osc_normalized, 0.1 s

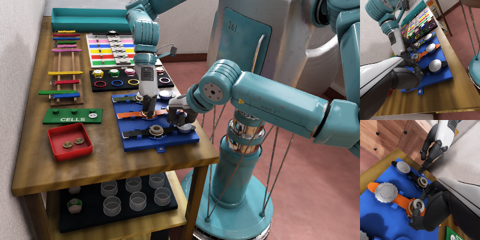R 418 -28 831, -4 -9 -100, 41 91 -10, 16, tips 18 25 107, 17 67 108, 7 45 63. L 403 129 859, 0 2 -100, -19 98 2, 0, tips 33 -78 94, 29 -110 121, 5 -40 64. Base. Camera 735 593 1297, -47 -67 -57, -86 51 11

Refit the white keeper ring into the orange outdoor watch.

[-0.002, 0.000, -0.012, 0.000, 0.000, 0.000, 0.99, 0.000, 0.000, 0.000, 0.000, 0.000, 0.000, 0.000, 0.000, 0.000, 0.000, 0.000, 0.000, 0.000, 0.000, 0.000, 1.00, 0.000, 0.000, 0.000, 0.000, 0.000, 0.000, 0.000, 0.000, 0.000, 0.000, 0.000, 0.000]
